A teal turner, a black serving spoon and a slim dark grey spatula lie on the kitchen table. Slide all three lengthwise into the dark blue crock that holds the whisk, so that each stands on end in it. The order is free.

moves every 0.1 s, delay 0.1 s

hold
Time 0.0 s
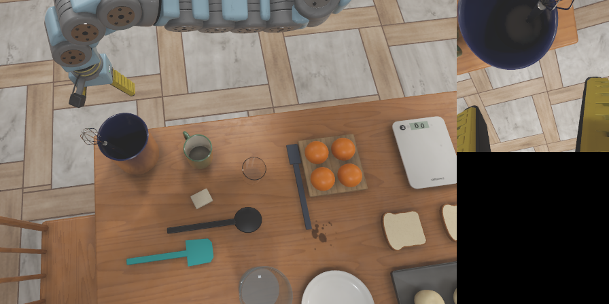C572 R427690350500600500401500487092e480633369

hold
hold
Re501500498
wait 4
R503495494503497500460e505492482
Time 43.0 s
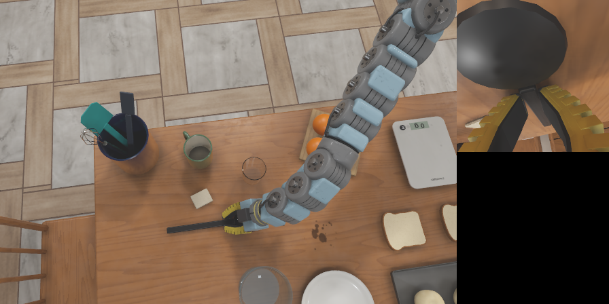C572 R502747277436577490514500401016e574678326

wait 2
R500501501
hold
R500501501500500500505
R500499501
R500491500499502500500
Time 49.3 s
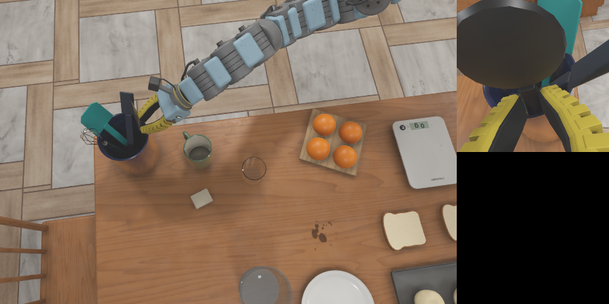C572 R447704336421555472466500594023e535683395

hold
R503497502
R507492503
R512487504
R517481505
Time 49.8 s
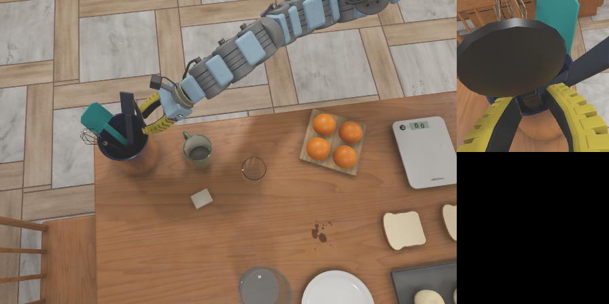C572 R448702337421555472466500594030e535683396

R518480508
R519478506
R516481506
R512485504
R507491503
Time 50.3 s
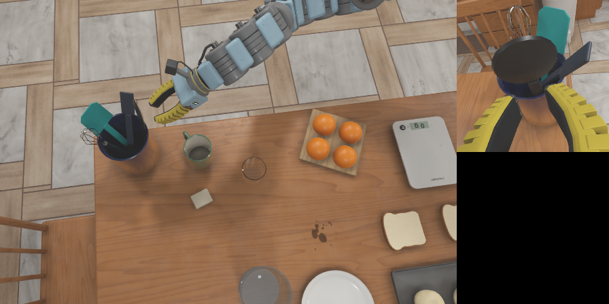C572 R459691340421555472466500594030e537679404

R503495500
hold
hold
hold
B499501500
B497507500
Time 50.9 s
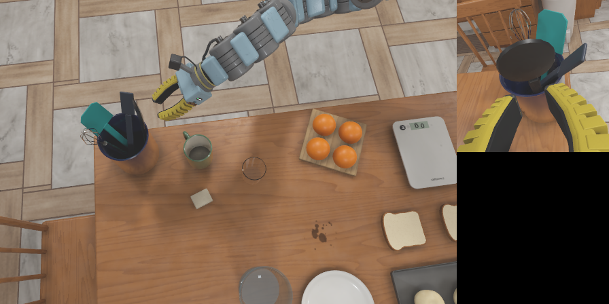C572 R460689341421555472466500594030e537678404

B494515500
B489523500
B485531500
B483538500
B480544500
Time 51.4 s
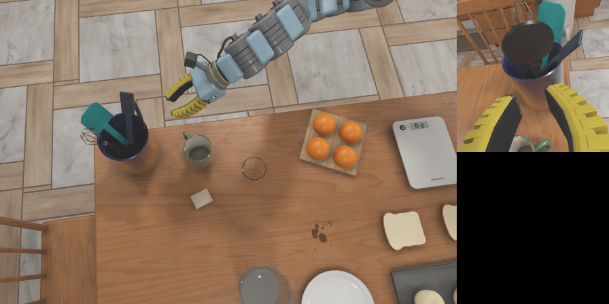C572 R471689342421555472466500594030e548678405

B477549500
B475553500
B474557501
B473560501
B472561500
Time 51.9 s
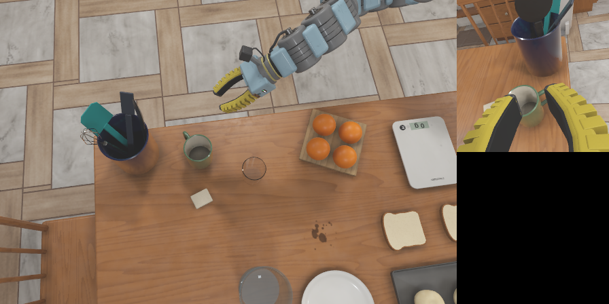C572 R505689346422555471466500594030e586678410

B471562500
B471561500
B473560500
B474558500
B475554500
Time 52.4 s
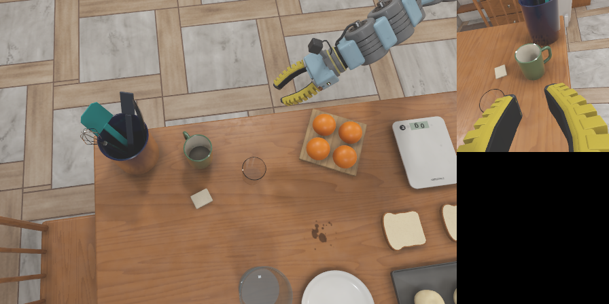C572 R539689351422555472466500594030e616678414

B477550500
B479544500
B482538500
B486532500
B489525500
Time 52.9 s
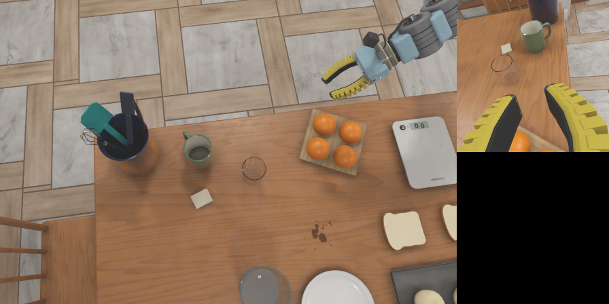C572 R568689355422555472466500594030e645678418

B492517500
B496509500
hold
hold
hold
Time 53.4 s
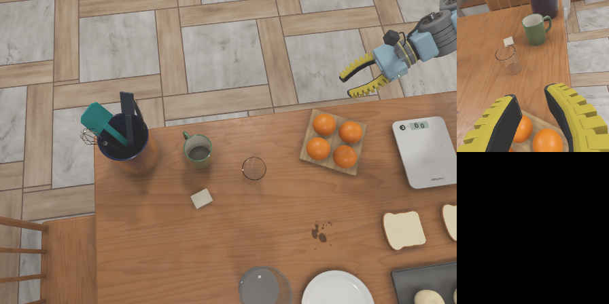C572 R577689356421555471466500594030e654678419

R500500500
hold
hold
R501508504500503498500
R502517510500507496500
R503528516501511494500
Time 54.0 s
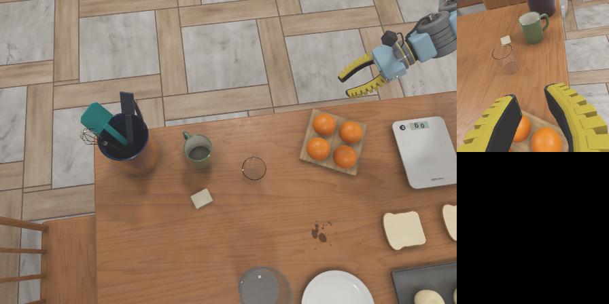C572 R577692357422557474469501595030e654679419

R504537521501514492500
R505543524501516490500
R505545525501518489500
R505545526501518489500
R506546526501518490500
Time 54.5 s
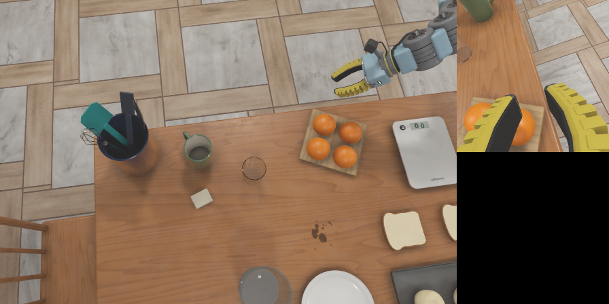C572 R579716371430571499501502600030e658688415

R506543524501517491500
R505537519501514492500
R502533511501508494500
R501529501
R500527497500501500500
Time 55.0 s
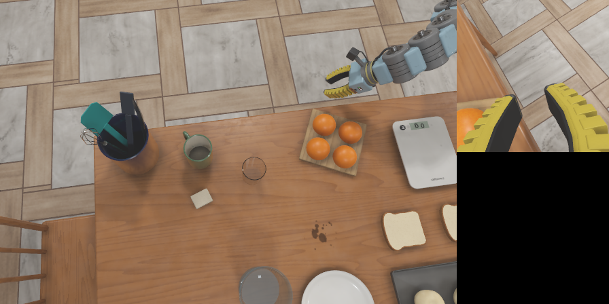C572 R581737379440579513521500598030e660695411

R499525496
R499518492
R498512491500499500500
R496506487
R494501486500498500500
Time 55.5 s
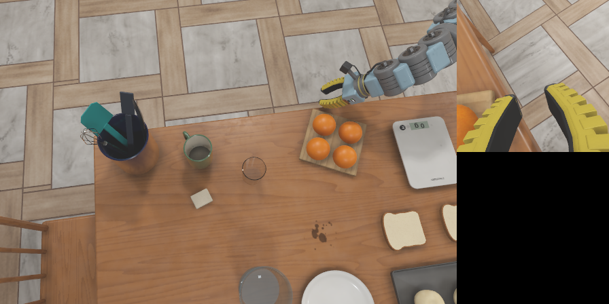C572 R580747375440579514522500598030e661698405

R492499484500496500500
R490498483499494500500
R489498480499493501500
R489499481500494501500
R489500482500494500500
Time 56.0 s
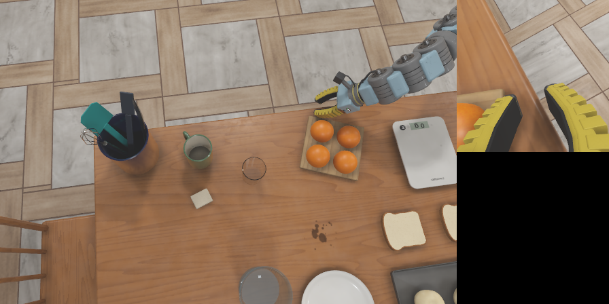C572 R575747367439579509513499599030e658696399

R488499481499493500500
R489499483499494500500
R490498482500494501500
R489498481500494501500
R489499482499494500500
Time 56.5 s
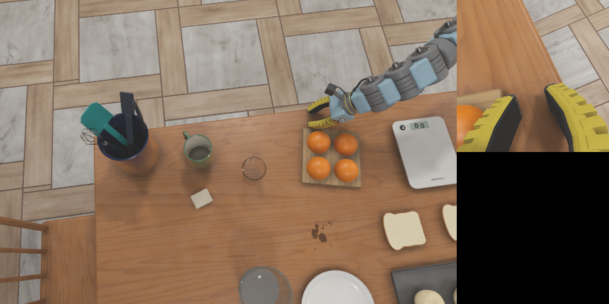C572 R568747356439579501501499600030e654690388

R490499484499494500500
R492498486500495501500
R495499491500497501500
hold
hold
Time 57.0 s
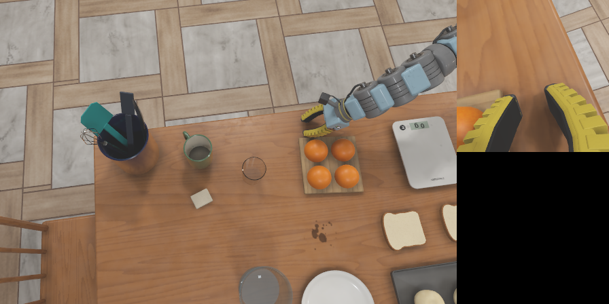C572 R564746351438579497494500600030e652687383

hold
hold
R500493505
R501486511
R503482516
R506478516500500499518
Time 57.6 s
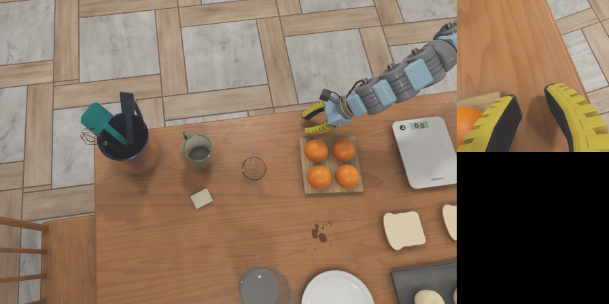C572 R565742354438579496494500600030e652688390

R508470515
R511465513500500500540
R513465512500500500540
R511467510500500499529
R507475508
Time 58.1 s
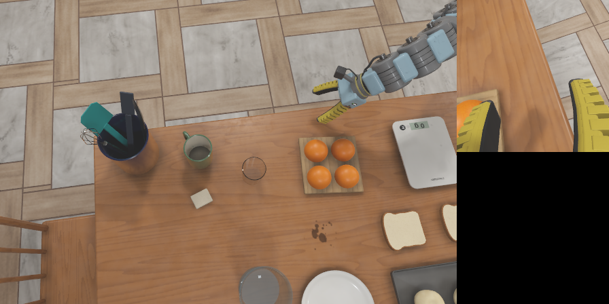C572 R571726360438578496494501600082e652686401

R504483505
R503492504
hold
hold
R499500500
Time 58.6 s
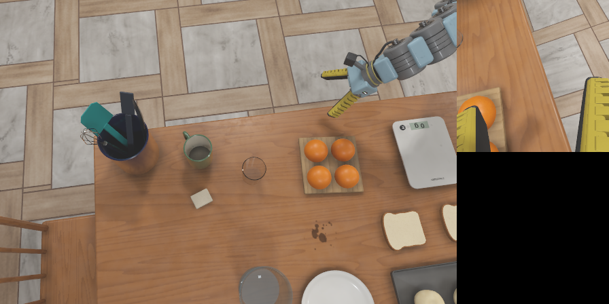C572 R573717363439579496494501600092e652683404

hold
hold
hold
hold
hold
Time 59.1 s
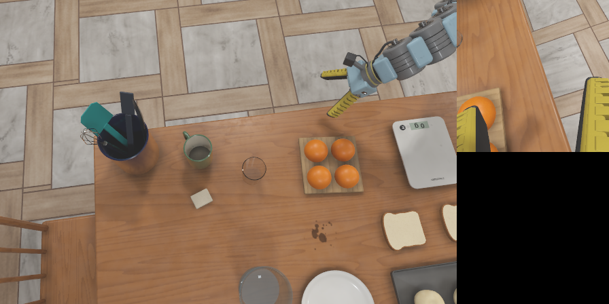C572 R573717363439579496494500600092e652683404

hold
hold
hold
hold
hold
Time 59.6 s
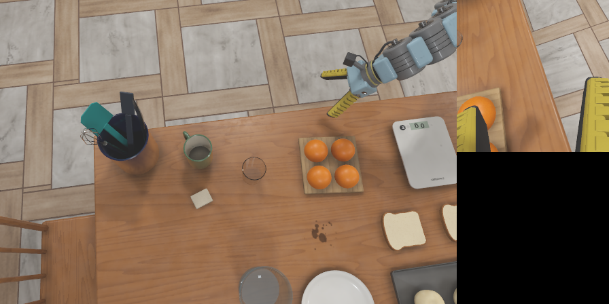C572 R573717363439579496494500600092e652683404

done
